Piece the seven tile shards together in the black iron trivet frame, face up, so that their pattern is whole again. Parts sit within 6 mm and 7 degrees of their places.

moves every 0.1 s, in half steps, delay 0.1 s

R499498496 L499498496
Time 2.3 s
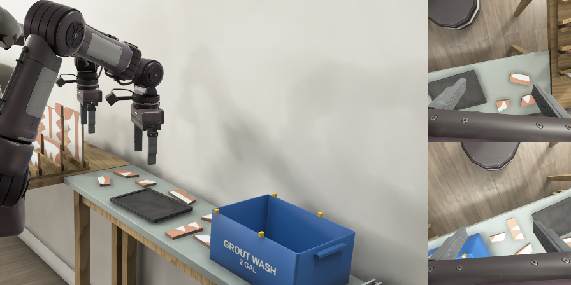C516 R460607592500600500460500592110e425522515 L402615686500600500460500592110e339536645

B503499495
B512495483
R502500498 L502498498 B524489468
B534484454
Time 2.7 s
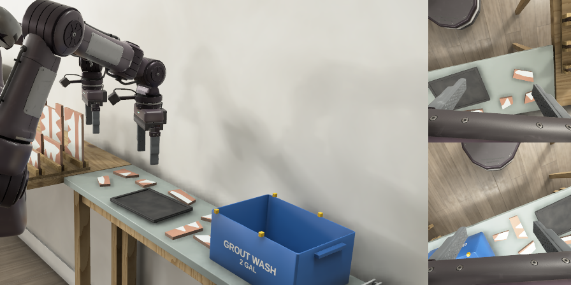C516 R464607589501600500463501593110e426522514 L410615685501600500463500593110e343536646

B540480445
B542479441
B541480442
B537482448
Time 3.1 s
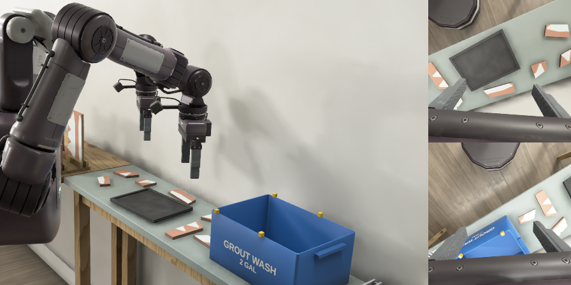C516 R493608569499600500480500598110e440522503 L456615673499600500479500598110e379536646

B529486460
B518491474
B507497489
hold
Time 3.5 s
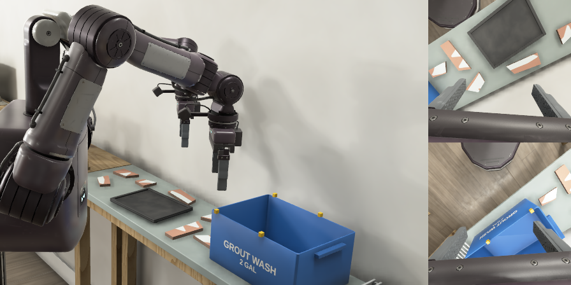C516 R508608554499600500490500600110e449522492 L482615661499600500490500600110e407536643

hold
hold
hold
hold
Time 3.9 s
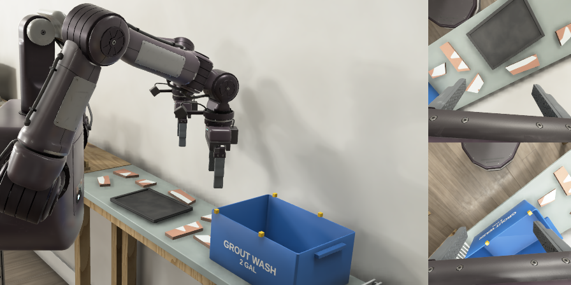C516 R506607555500600499490501599110e449522493 L480615663500600500490500599110e407536643

hold
hold
hold
hold
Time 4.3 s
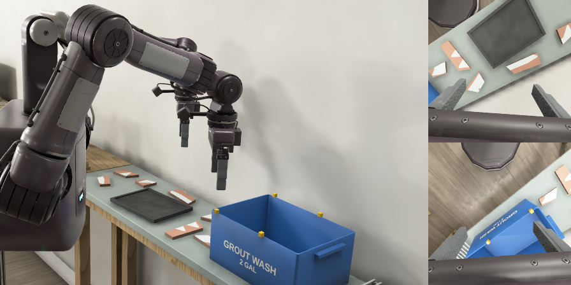C516 R507607555500600500490500600110e450522493 L481615662500600500490500599110e408536643

R502500483500504500500 L487502505500504500489
R506500464500508500500 L474508514500510500478
R507498439502514500500 L453516529500518500500
R508496420502520500500 L434524544500526500467
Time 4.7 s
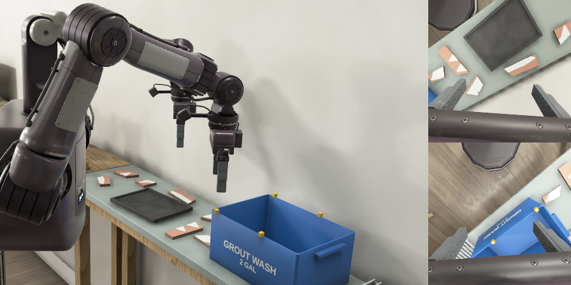C516 R508608550500600500494500600110e449521491 L477617665500600500495500600109e406536643

R511498411500522500500 L418530554500534498500
R513498411500522500500e503498450 L407536562502542500479
R513500413500520500500e515506441 L404538567502546500500
R513500415498520500500e519512440 L404536567502548500489
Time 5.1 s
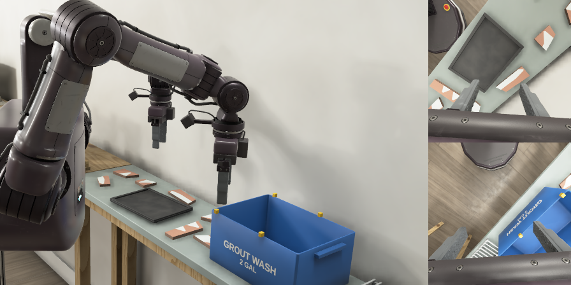C516 R511607531500600501511499599110e448519479 L459624678500600500523500597067e394539644

R510500434498516500500e516512455 L404536567500548502500e469510497
R505500458500510500500e512508473 L404536567500548502500e473520506
R501500479e508504488 L405538569502548500500e480514504
R498498492498502498500e504502501 L403538567502548500500e492506502
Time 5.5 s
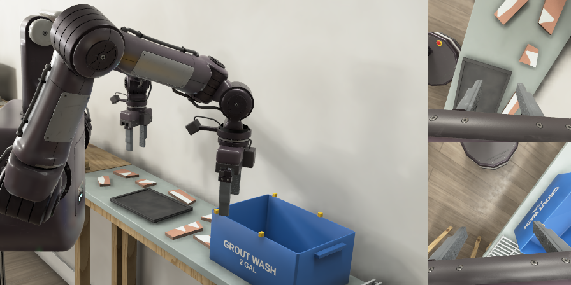C516 R513608518500600501521499598110e451522467 L439633693500600499557500582056e386542643

L403536567502548502500
L406538564502548500500
L418552556502548500500
R498500498 L434566544500544502500
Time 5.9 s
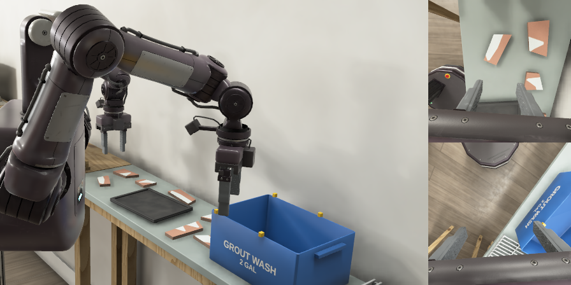C516 R513607518500600500521500598110e451522467 L418642709501600500582500557056e385543644

L459570528500538502500
L482566512502530500500
L494550501502520500500
L497530497502512500500
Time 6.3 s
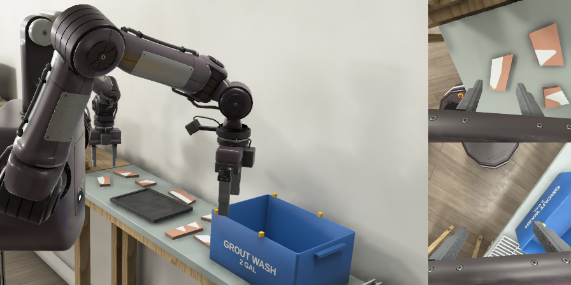C516 R513607519500600500521500598110e451522467 L410656714500600499594500535056e387549649

L499512496502506500500
hold
L500498498500500500500
hold
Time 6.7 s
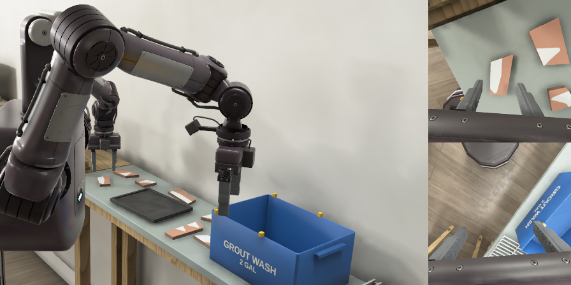C516 R513607518500600500521500598110e451522467 L410660714500600500596500529056e387551650

hold
hold
R497498495 L497498497
L497496495
hold
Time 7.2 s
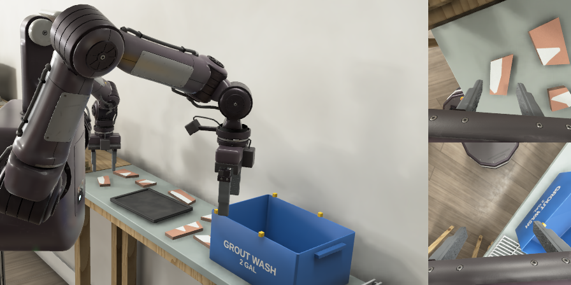C516 R513607518500600500521500598110e451522467 L410660714500600500596500529056e387551650

hold
hold
L500512498
L500526498
L500536498
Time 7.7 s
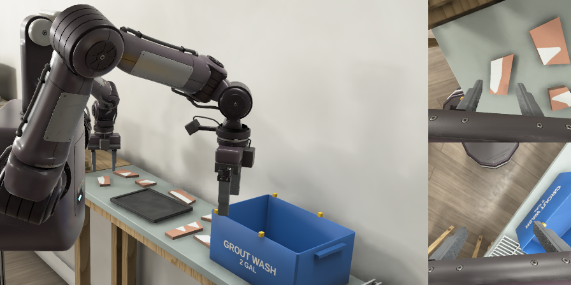C516 R513607518500600500521500598110e451522467 L410661714500600500596500529056e387551651

L500536498
L500528498
L498518498
hold
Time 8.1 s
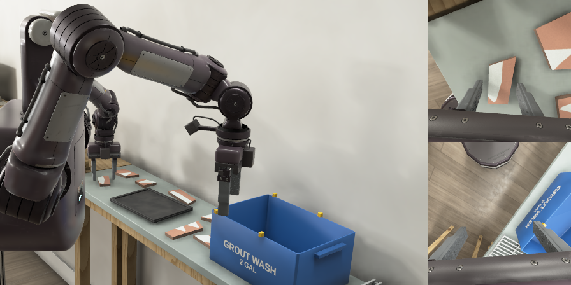C516 R513607518500600500521500598110e451522467 L410669714500600500596500529056e388555653

hold
hold
L498498498500500500460
L498498498500500500460
L500498498500500500460
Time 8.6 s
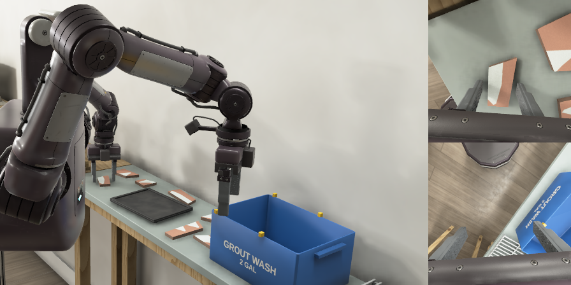C516 R513607518500600500521500598110e451522467 L410670714500600500596500529056e388556654

hold
L497498497500500500460
L497498497500500500461
hold
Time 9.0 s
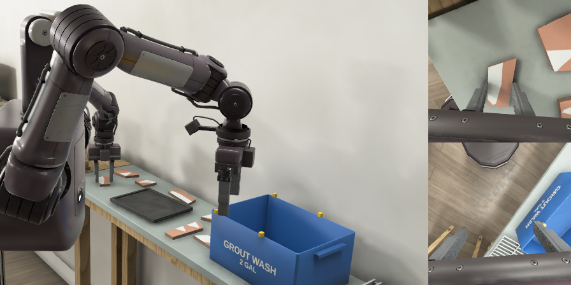C516 R513607518500600500521500598110e451522467 L410670714500600500596500529038e388556654

hold
L500490498
L500478498
L501462496502504500500
L508450490500514500500
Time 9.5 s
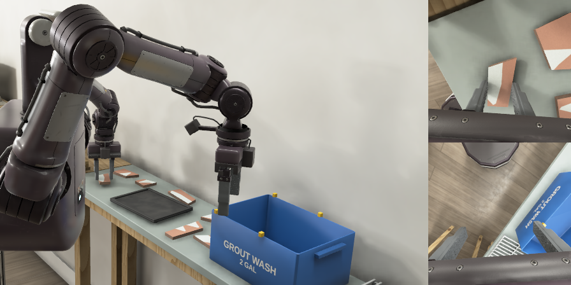C516 R513607518500600500521500598110e451522467 L410667714500600500596500529038e388555653

L521450483500528500500
L533462476500546498500
L542478468500566498500
L545488465500582500500
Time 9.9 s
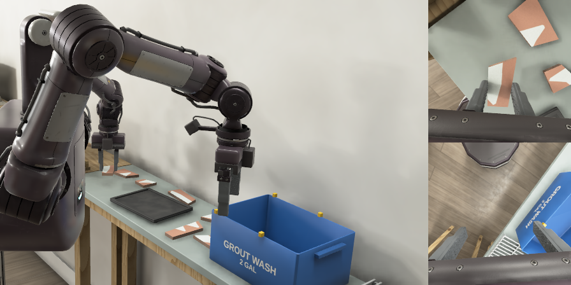C516 R513607518500600500521500598110e451522467 L416658710500600500600500501038e389548649

L547494465500592500500
L547498465500594500500
L547498465500596498500
R497498497 L547496465500598498500
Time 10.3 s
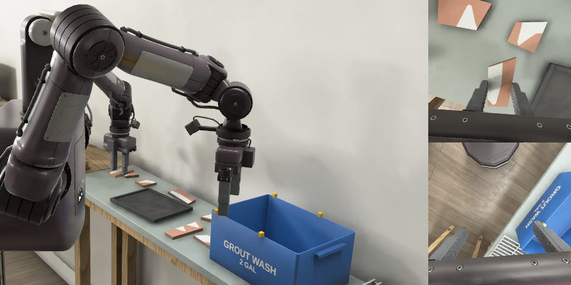C516 R513607518500600500521500598110e451522467 L427658702499600500577500436038e396542646

L547496465500596498500
L547498463500596500500
L547498463500596500500e537488494
L547498465500596498500e511502502
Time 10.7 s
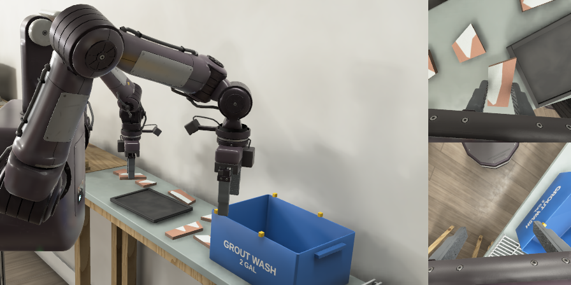C516 R513607518500600500521500598110e450522466 L438657695499600500513500401038e405537643

L548498467500594498500e494512512
L547500465500588500500e497514513
L545504465500574500500e507512513
L543510465500556500500e521510512
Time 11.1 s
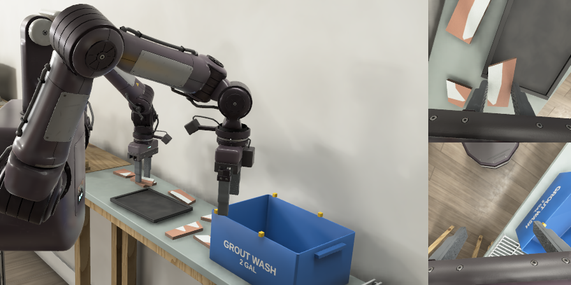C516 R512607518500600500521500598110e450522466 L449658687500600500447500415038e406538644

L533516474500536500500
L515520486500518498500
L503516495500506498500
L498506498
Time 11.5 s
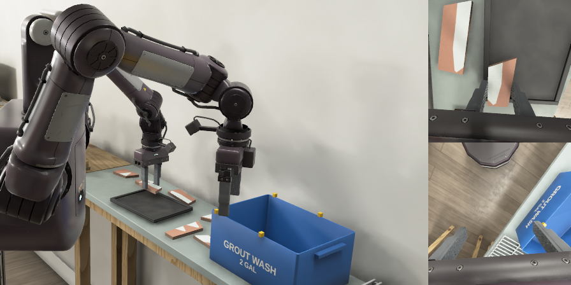C516 R513607518500600500521500598110e451522466 L455662683500600500428500430038e409540647

hold
hold
hold
L498502498
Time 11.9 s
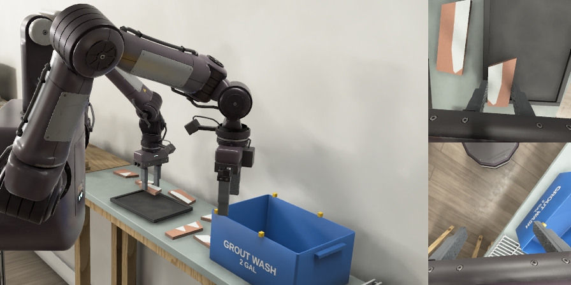C516 R513607518500600500521500598110e450522466 L455663683500600500428500430038e410540647

L498508498
L498514498
L498514498
L498512498
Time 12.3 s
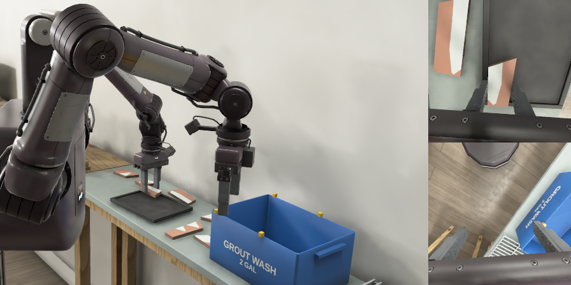C516 R513607518500600500521500598110e450522466 L455665683500600500428500430038e410541648

L500508498
L500504498
L498500498500500500510
L498500498500500500508
hold
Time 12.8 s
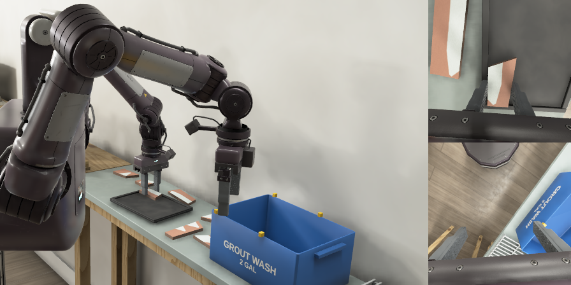C516 R513607518500600500521500598110e450522466 L455667683500600500428500430038e411543649

hold
hold
hold
hold
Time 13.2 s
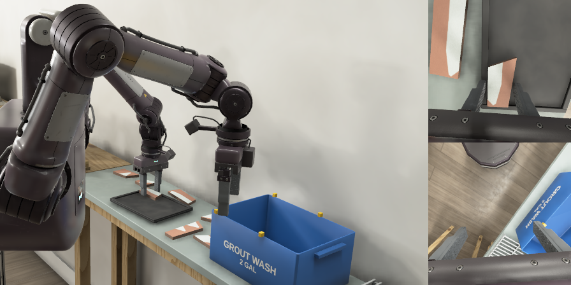C516 R513607518500600500521500598110e451522466 L455667683500600500428500430046e411543649

hold
L499482496
L501464494500498500500
L509448475500490500500
L521440450500478500503e468486485
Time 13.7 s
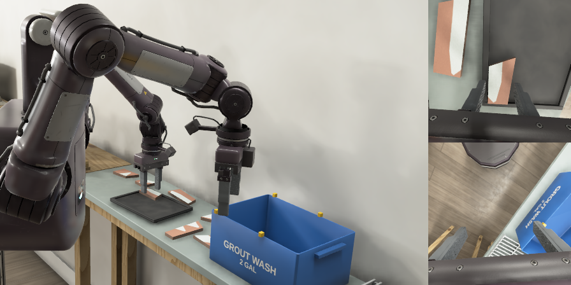C516 R513607518500600500521500598110e450522466 L455664683500600500429500430046e410541648

L539456419500460500500e469502499
L550482396500442500504
L556496387500432502500
L558498386500426500500
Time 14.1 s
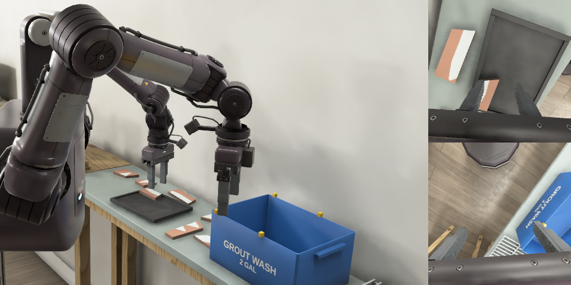C516 R512607518500600500521500598110e450522466 L463655666500600500452500412050e405540646

L556498385500424500500
L554498385500424500500e556528522
L554498387500424500500e572520510
L551500392498424500500e580512498
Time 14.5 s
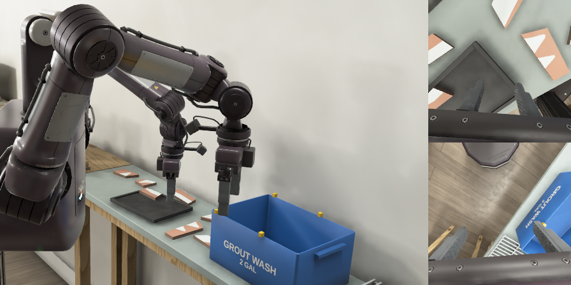C516 R513607518500600500521500598110e450522467 L476655642500600501507501400050e412546652

L545506408500428498500
L535512428500436498500
L519518459498454498500
L507520484500472498500
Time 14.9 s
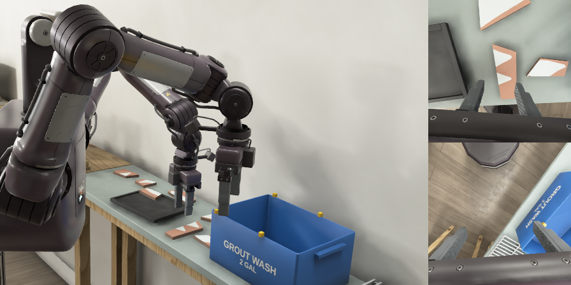C516 R513607518500600500521500598110e450522467 L486657622499600500557501418050e428548650

L501514496500486498500
hold
L500498498
hold
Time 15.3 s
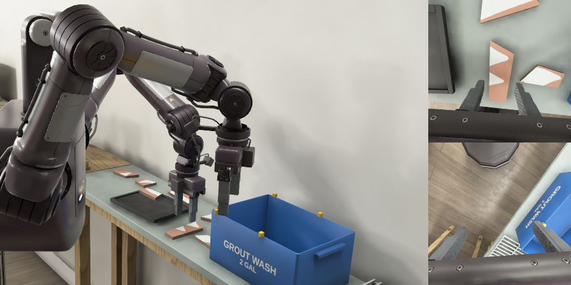C516 R513607518500600500521500598110e450522467 L487660620500600500568500426050e431550650

L498500498
L498512498
L498526498
L500534498
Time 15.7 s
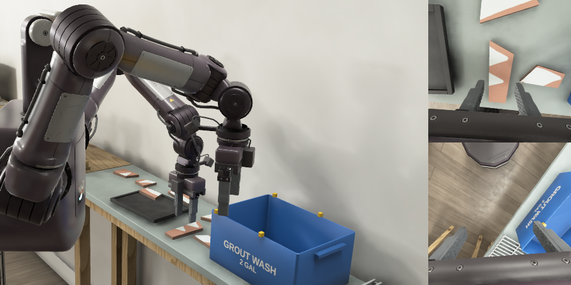C516 R513607518500600500521500598110e450522467 L487661620500600500567500426050e432550650

L500536498
L498528498
L498516498
L498506498
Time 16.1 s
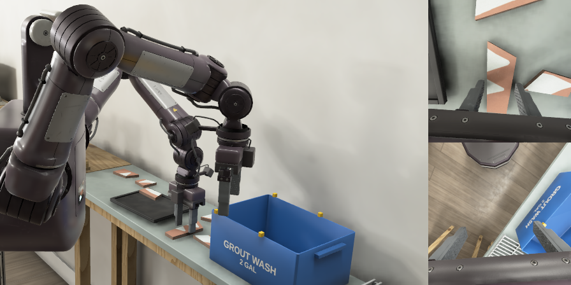C516 R513607518500600500521500598110e450522467 L487669620500600500567500426050e436553650

hold
hold
L500498498500500500460
L500498498500500500460
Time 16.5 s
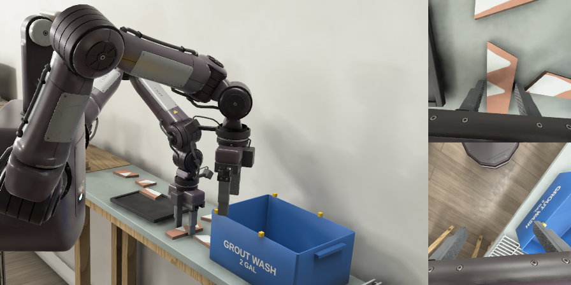C516 R513607518500600500521500598110e450522466 L487670620500600500567500426050e437553650

L498498498500500500460
L498498498500500500460
L498498498500500500490
L498498498500500500490
L498496498500500500490
L498484498
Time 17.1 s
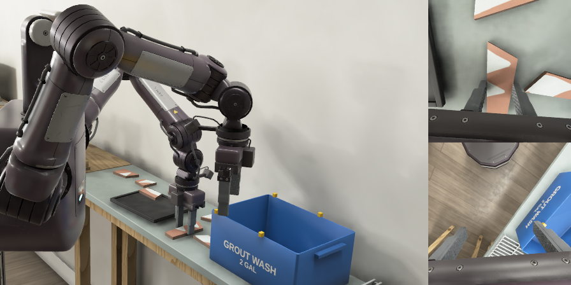C516 R513607518500600500521500598110e450522467 L487670620500600500567500426041e437553650

L498470498500502500500
L487450507500510500500
L472438523502522500500
L447450547502542500500
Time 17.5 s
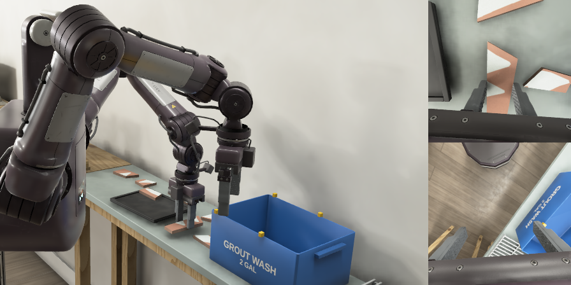C516 R513607518500600500521500598110e450522466 L486664621500600499565500424041e432551651

L427472566500558500500
L416488574500570500500e399496507
L411496580502576502500e408474482
L410498580502578502500e420458463
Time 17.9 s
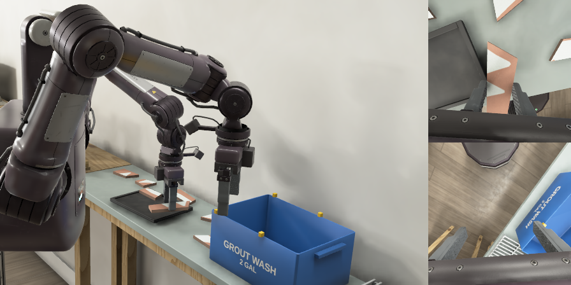C516 R512607518500600500521500598110e450522466 L472657634500600499529499404041e410550654

L411498578500580500500e432454454
L415498577500580500500e438470463
L418500574502578500500e441492476
L431508559502568500500e457506489
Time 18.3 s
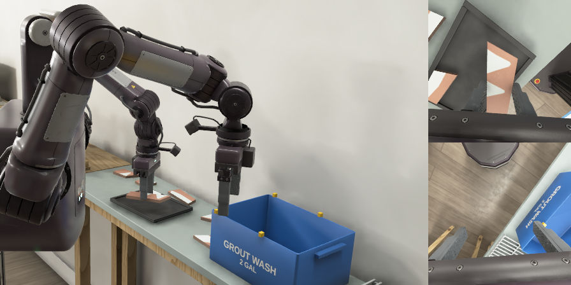C516 R513607518500600500521500598110e450522466 L453657652500600500469500405041e393542645

L449516545500554500500e481504496
L471522525500534502500e503504503
L489522507502516502500
L496512499502506500500
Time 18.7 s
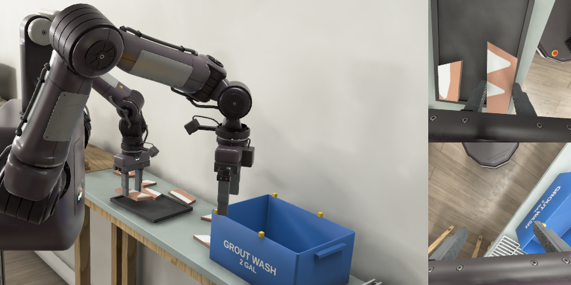C516 R512607518500600500521500598110e451522467 L442661662500600499434500424041e387542644

L497502497500502500500
hold
hold
L498502500
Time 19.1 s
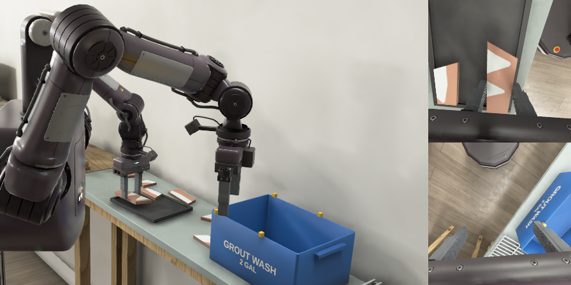C516 R513607518500600500521500598110e450522467 L442663662500600500432500426041e388543645

L498508500
L498512498
L498512498
L498510498
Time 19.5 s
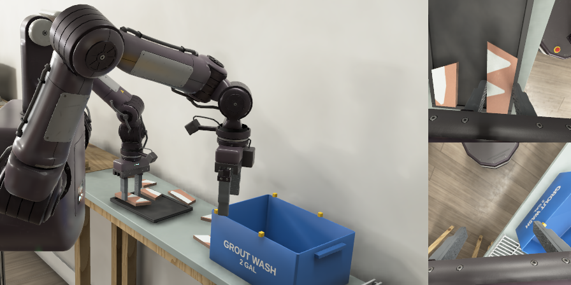C516 R513607518500600500521500598110e450522467 L442665663500600500432500426041e388544646

L499508496
L500506498
L498502498500500500510
L498498498500500500508
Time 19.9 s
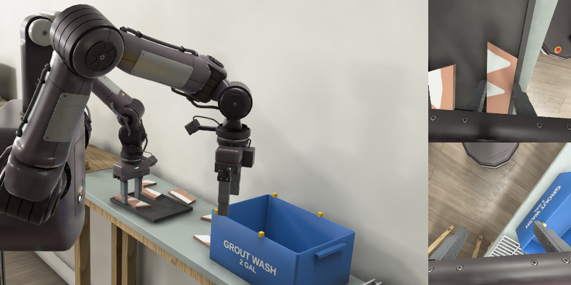C516 R513607518500600500521500598110e450522467 L442667662500600500432500426041e389545647

hold
hold
hold
hold
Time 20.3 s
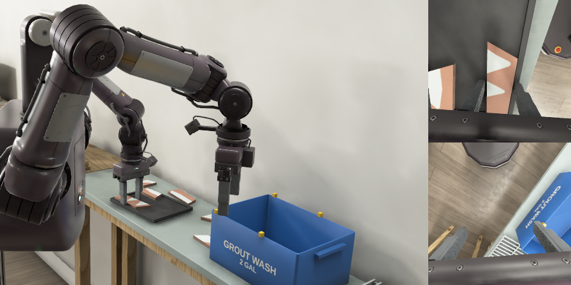C516 R513607518500600500521500598110e450522467 L442667662500600500432500426049e389545647

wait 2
L498482498
L502466502500500498505
L526452515500504498500
L554450531500506500510
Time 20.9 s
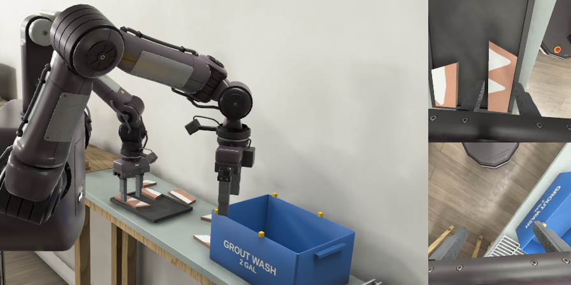C516 R513607518500600500521500598110e450522467 L442664663500600500432500426049e388543645

L583468549500510502500
L602488561500514500508
L609498563500516500500
L604500560502516500500
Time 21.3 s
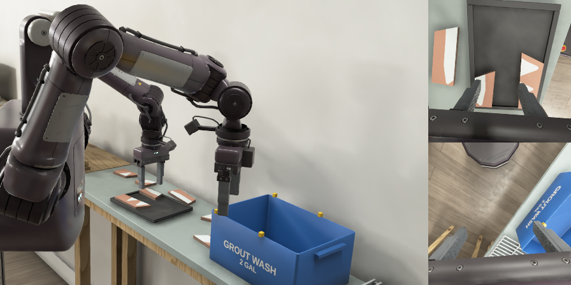C516 R513607518500600500521500598110e451522467 L459656673500600500427500432061e399546651

L588502552502514500500
L567504540502514498500
L540512524502512498500
L516516509502508498500
